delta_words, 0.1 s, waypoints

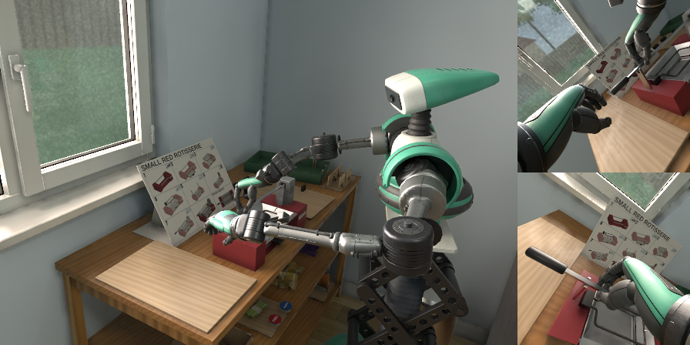R -22 603 1192, -14 99 -5, -84 -9 53, 3, tips 14 36 124, 23 54 125, 6 55 125, -10 43 56, -22 42 51. L -66 588 971, -23 90 36, 52 43 -74, 26, tips 15 -39 125, 21 -80 126, 4 -80 125, -12 -81 122, -28 -83 109. Base. Camera 789, 2 37 93, 100 -5 0

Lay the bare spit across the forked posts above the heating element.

R down 3 ccw 1 close 3t502516494i498491497m500493496r500500500l500500500 L right 1 away 1 open 1t500500500i501499500m500500500r500501500l500501501 B500499500
